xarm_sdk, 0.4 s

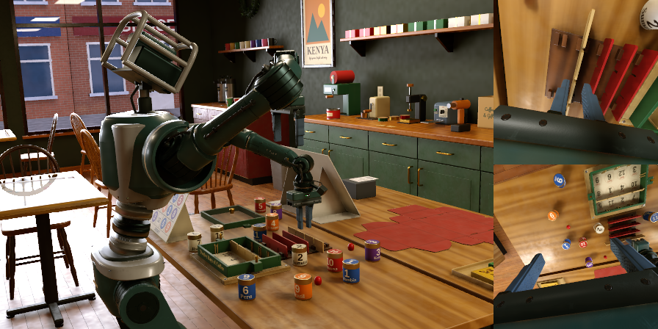R 371 -188 413, 0 0 -100, 0 100 0, 110. L 564 56 78, -1 0 -100, -100 -2 1, 22. Base. Camera -385 -1510 621, 42 89 -18, 90 -44 -4
right.set_servo_cartesian([371.1, -188.0, 413.3, -180.0, 0.0, -180.0])
right.set_gripper_position(850)
left.set_servo_cartesian([563.8, 56.1, 77.5, 179.5, -0.1, -89.0])
left.set_gripper_position(171)
base.move(0.0, 0.0, 0.0)

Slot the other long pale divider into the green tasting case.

right.set_servo_cartesian([371.1, -188.2, 413.3, -180.0, 0.0, -180.0])
left.set_servo_cartesian([564.8, 58.4, 66.0, 179.5, 0.0, -88.7])
base.move(-0.2, 0.0, 0.0)
